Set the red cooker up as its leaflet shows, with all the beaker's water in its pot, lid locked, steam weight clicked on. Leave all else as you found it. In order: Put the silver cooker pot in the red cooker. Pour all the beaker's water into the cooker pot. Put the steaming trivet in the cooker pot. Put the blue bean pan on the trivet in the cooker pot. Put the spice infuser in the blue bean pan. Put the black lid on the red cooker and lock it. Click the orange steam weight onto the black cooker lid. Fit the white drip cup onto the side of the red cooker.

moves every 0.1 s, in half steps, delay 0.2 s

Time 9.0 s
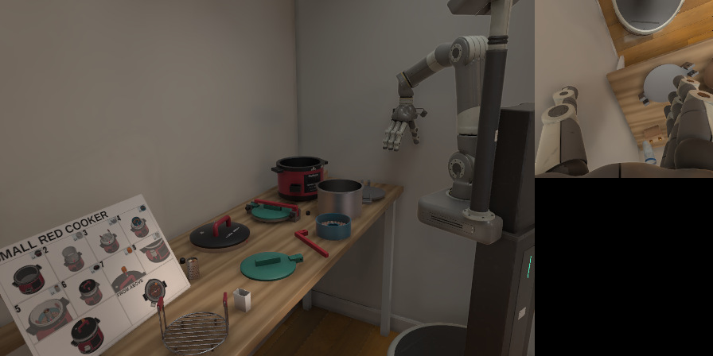C516 R651594691500600500418500443152t500408676i530590678m500590678r470590678e670499598

hold
R500496500
R500488500e500488500
R500478500e500476500
R500468500e500466500
R500460500e500462500
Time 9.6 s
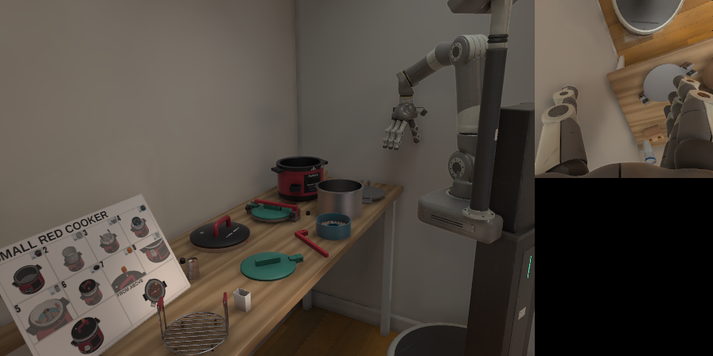C516 R651592691500600500418500443152t500408676i530590678m500590678r470590678e670498598

R500450500e500460498
R500452500e500460498
R500458500e500460500
R500462500e500460502
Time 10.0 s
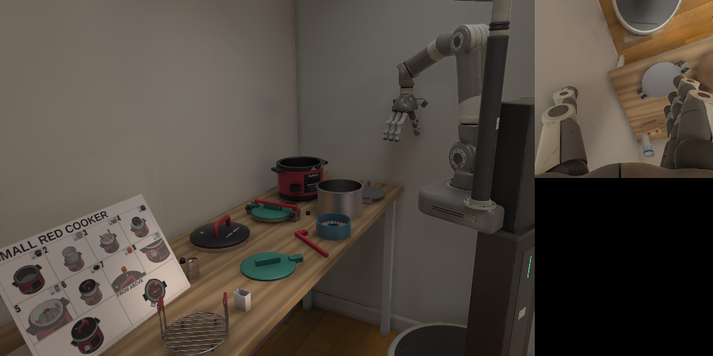C516 R651583691500600500418500443152t500408676i530590678m500590678r470590678e670490597

R500462500e500460500
R500460500e500460500
R500462500e500460500
R502460500e500460500
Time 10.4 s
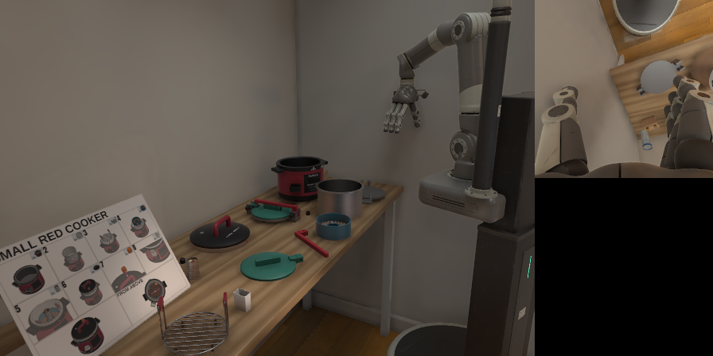C516 R651573691500600500418500443152t500408676i530590678m500590678r470590678e670481597

R500458500e500460500
R500460500e500460500
R500462500e500460500
R500462500e500460500
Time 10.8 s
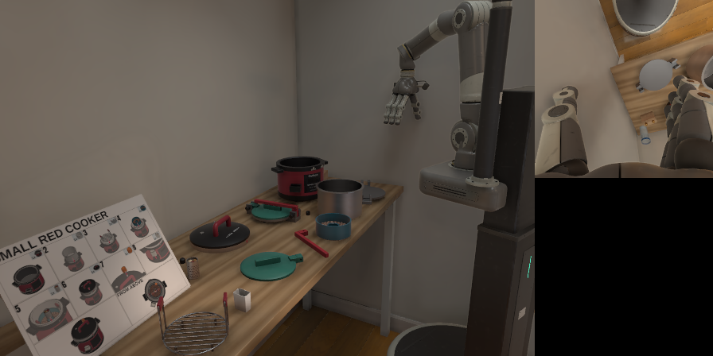C516 R651564691500600500418500443152t500408676i530590678m500590678r470590678e670472597

R500460500e500460500
R500462500e500460500
R500460500e500460500
R500460500e500460500
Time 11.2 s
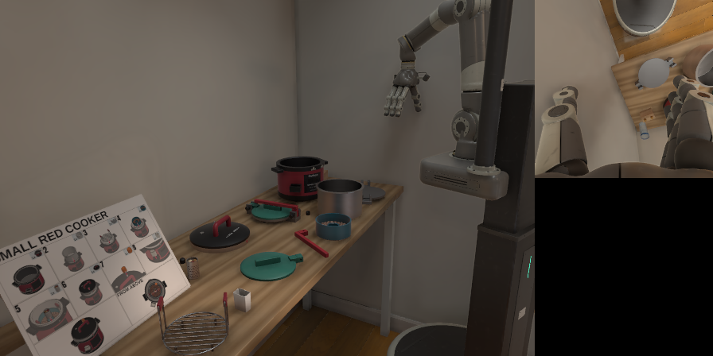C516 R651556691500600500418500443152t500408676i530590678m500590678r470590678e670463597

R500460500e500460500
R500466500e500460502
R500474500e498462504
R500486500e498476502
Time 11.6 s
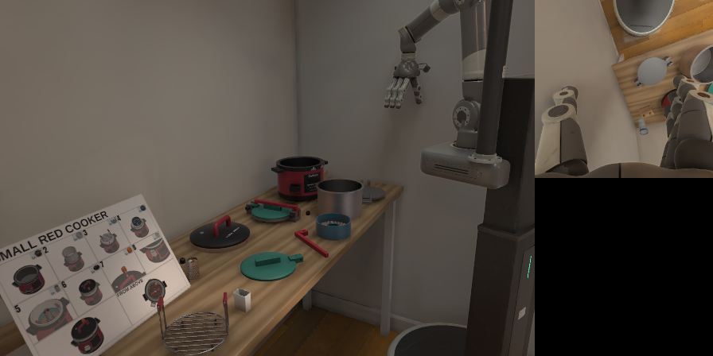C516 R651546691500600500418500443152t500408676i530590678m500590678r470590678e670454597

hold
R500498500
hold
hold
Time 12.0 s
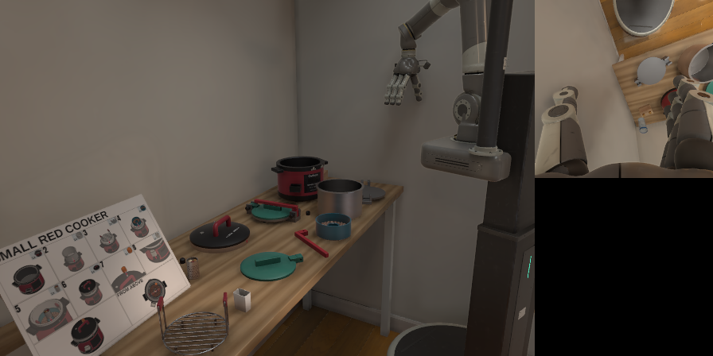C516 R651544691500600500418500443152t500408676i530590678m500590678r470590678e670449598

hold
R480512491500514500500t500506500i500494500m500494500r500494500
R455528482500530500500t500512500i500488500m500488500r500488500
R432548470500542500500i500489500m500489500r500489500
R420562458500552500500t500509499i500490499m500490499r500490499
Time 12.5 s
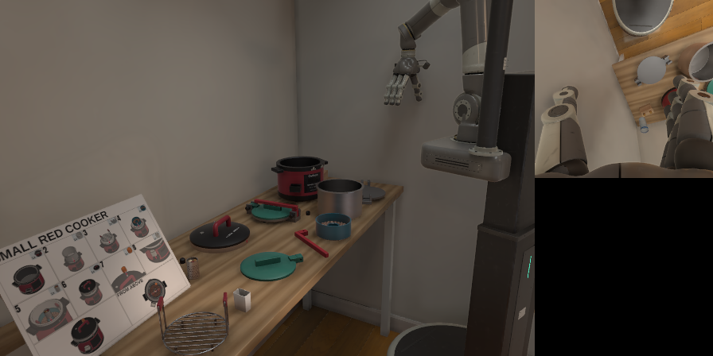C516 R650545691500600500415500447152t500409676i530589678m500589678r470589678e670449598

R413570448500558500500t500508499i500490499m500490499r500490499
R413572447500558500500t500507500i500489500m500489500r500489500
R413574443500554502500t500507500i500488500m500488500r500488500
R413574443500550502500t500507500i500488500m500488500r500488500
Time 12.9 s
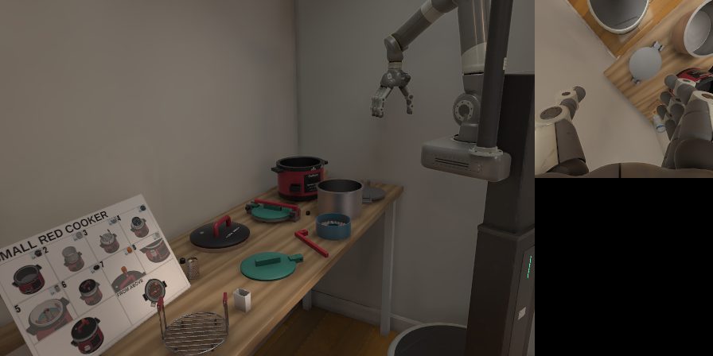C516 R635556683500600500403500477131t500421676i530575678m500575678r470575678e667449598

R413572441502546502500t500507500i500488500m500488500r500488500
R415572438502542502500t500508499i500488500m500488500r500488500
R414572434500540502500t500509499i500488500m500488500r500488500
R414570434500536502500t500510500i500495500m500495500r500495500
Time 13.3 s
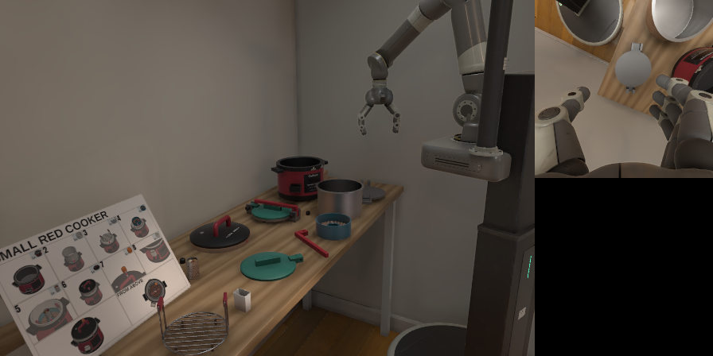C516 R614574669501600500402501522106t500430676i530559678m500559678r470559678e661450602

R416570434500532502500t500510500i500495500m500495500r500495500
R416568432500528502500t500511500i500497500m500497500r500497500
R416566430500524502500t500511500
R416564428500522502500t500501500i500498500m500498500r500498500
